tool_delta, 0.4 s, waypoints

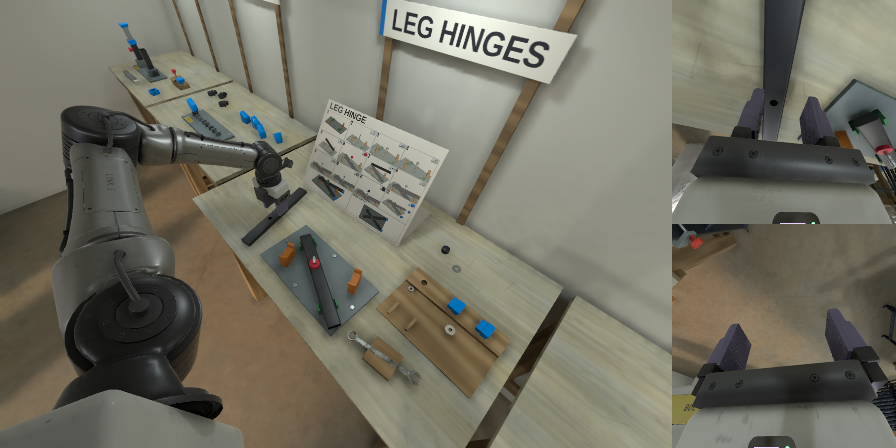R 264 389 -359, 0 100 0, 37 0 -93, 94. L -187 598 595, 0 100 -1, 81 -1 -58, 47. Base. Head 68 49. Camera 647, 0 75 66, 100 0 0

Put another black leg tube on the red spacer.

R500500500 L505488516500501499500 B500500500 E499500
